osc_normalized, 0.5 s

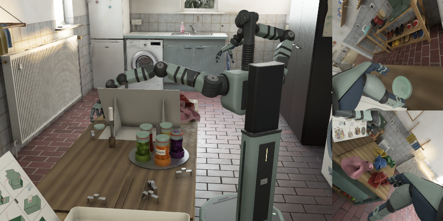R 353 -58 333, 0 -1 -100, 63 78 -1, 81, tips 13 -10 103, 18 89 104, 3 90 105, -11 90 102. L 367 759 67, 1 0 -100, 42 -91 0, 73, tips 12 4 105, 20 -82 105, 5 -81 105, -8 -34 55. Base. Camera -1467 1177 720, 86 -39 -31, -41 -91 0

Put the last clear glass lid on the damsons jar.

[0.000, 0.000, 0.000, 0.000, 0.000, 0.000, -1.00, 0.000, 0.000, 0.000, 0.000, 0.000, 0.000, 0.000, 0.000, 0.000, 0.000, 0.000, 0.000, -0.001, -0.008, -0.016, -0.005, 0.006, 0.006, -0.81, 0.000, 0.000, 0.000, 0.000, 0.000, 0.000, 0.000, 0.000, 0.000, 0.000, 0.000, 0.000, 0.000, 0.000, 0.000]
